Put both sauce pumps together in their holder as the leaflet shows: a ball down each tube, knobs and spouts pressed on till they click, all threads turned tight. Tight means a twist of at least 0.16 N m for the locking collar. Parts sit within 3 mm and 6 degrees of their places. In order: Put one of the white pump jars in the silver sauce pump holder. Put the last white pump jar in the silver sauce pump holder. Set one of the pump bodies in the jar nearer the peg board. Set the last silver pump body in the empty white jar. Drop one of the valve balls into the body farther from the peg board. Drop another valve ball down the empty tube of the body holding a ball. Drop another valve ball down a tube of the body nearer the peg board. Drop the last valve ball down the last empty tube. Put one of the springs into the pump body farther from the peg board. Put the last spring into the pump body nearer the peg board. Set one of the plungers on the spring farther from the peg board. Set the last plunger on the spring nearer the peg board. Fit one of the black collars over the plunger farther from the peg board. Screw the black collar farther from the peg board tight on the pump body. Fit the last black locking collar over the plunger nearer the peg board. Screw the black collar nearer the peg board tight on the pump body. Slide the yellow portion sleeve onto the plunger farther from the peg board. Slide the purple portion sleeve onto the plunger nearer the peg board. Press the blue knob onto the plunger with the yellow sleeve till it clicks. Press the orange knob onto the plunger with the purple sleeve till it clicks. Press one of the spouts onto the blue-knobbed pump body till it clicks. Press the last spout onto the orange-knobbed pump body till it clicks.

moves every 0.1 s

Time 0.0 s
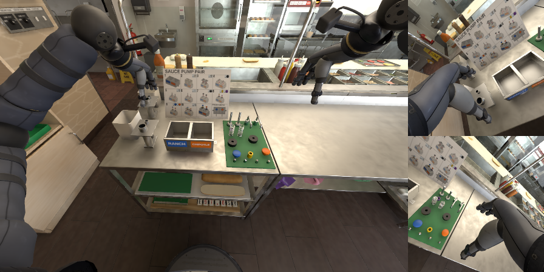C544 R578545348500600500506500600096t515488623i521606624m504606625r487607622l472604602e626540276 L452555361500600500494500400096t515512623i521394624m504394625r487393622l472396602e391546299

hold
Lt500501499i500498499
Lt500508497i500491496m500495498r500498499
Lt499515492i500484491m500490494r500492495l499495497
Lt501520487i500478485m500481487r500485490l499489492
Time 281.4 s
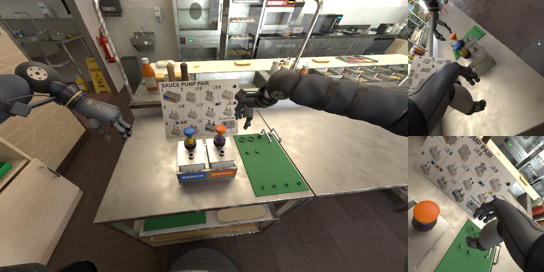C544 R542584358499600499479501598045t515518624i521578625m504579625r488579622l472575609e614536289 L426578331500600500400500496044t515483624i523424626m506423625r490460566l479461559e367546265

R543521524501530499500t501511498i500494499m500497499r500495500l501500500e502505499
R543522524500529499500t500502500i500496500m500495500r500497500l500499500
R543522524500529500500t501510498i500493499m500494499l500498500
R543522523500529500500t500497501i500500501m500499501
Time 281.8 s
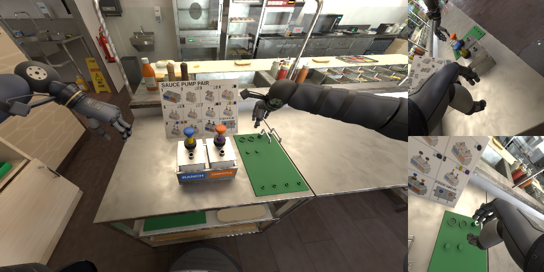C544 R561593369499600499525501597034t515524624i521572625m504574625r488573622l472575609e615539289 L426578331500600500400500496044t515483624i523424626m506423625r490460566l479461559e367546265

R543522523500529499500t500503500i500498500m500499500
R542522524500530499500t499496501i500501500e488508512
R542522524500530499500m500498500e485509514
R541522524501529499500i500501500e482511516
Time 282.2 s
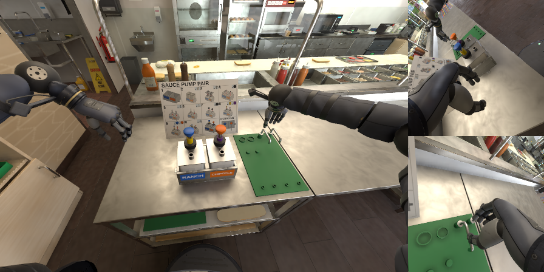C544 R581603380499600499565501576034t515523624i521572625m504573625r488573622l473575609e610543294 L426578331500600500400500496044t515483624i523424626m506423625r490460566l479461559e367546265

R535525520501524499500
R527527515500518499500t500499500
R516526509500511500500
R506521504
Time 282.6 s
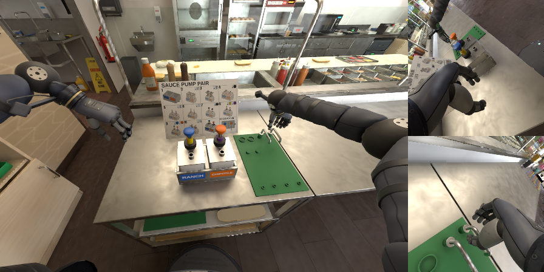C544 R593615386499600499584501554036t515522624i521573625m504573625r488573622l473575609e603550299 L426578331500600500400500496044t515483624i523424626m506423625r490460566l479461559e367546265

R501512500501501499500
hold
R499500500500500500500
hold
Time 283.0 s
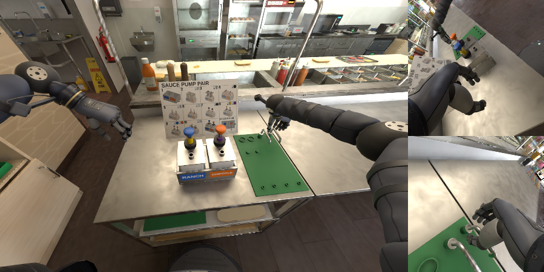C544 R593618387500600500585500553036t515521624i521573625m504573625r488573622l473575609e603552300 L426578331500600500400500496044t515483624i523424626m506423625r490460566l479461559e367546265

hold
R500508500
R500516500
R500518500
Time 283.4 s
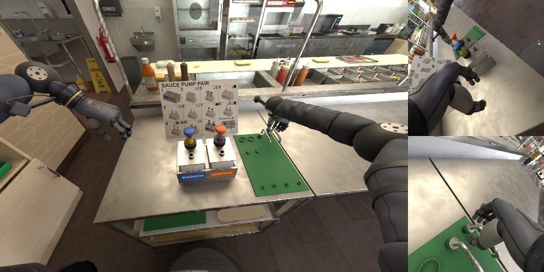C544 R593622387500600500585500553036t515521624i521573625m504573625r488573622l473575609e602554300 L426578331500600500400500496044t515483624i523424626m506423625r490460566l479461559e367546266

R500516500
R500509500
R499503500
hold
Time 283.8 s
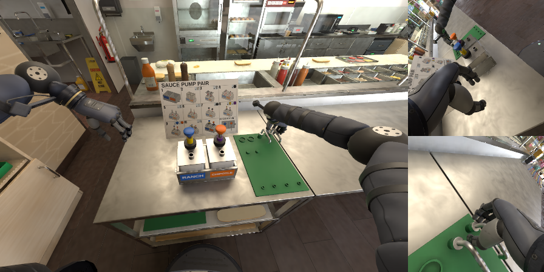C544 R593626387500600500585500553036t515521624i521573625m504573625r488573622l473575609e601556300 L426578331500600500400500496044t515483624i523424626m506423625r490460566l479461559e367546265

hold
Rt500504500i500497500m500496500r500495500l500496500
Rt500512500i500489500m500488500r500487500l500488500
Rm500488500l500488500
